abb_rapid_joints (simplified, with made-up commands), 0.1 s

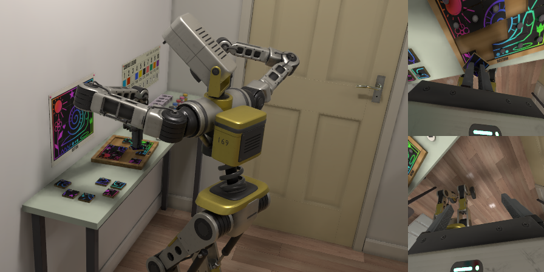R joints -3 107 34 131 -57 100 -131, 269 -300 257, 0 0 -100, 0 -100 0, 110. L joints 101 29 -105 114 -85 78 -99, 369 73 86, 0 0 -100, -3 -100 0, 11. Torso joints 354. Base. Camera -942 1292 904, 57 -72 -39, -76 -65 9
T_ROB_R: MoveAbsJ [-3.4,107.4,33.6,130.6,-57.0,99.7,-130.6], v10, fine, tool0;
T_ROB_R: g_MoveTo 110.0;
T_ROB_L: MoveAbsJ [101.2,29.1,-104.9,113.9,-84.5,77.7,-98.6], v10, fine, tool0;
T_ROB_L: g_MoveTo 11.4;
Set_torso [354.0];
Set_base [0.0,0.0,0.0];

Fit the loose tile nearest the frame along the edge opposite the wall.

T_ROB_L: MoveAbsJ [99.8,26.3,-103.7,110.5,-84.9,78.4,-116.5], v150, fine, tool0;
T_ROB_L: g_MoveTo 0.4;
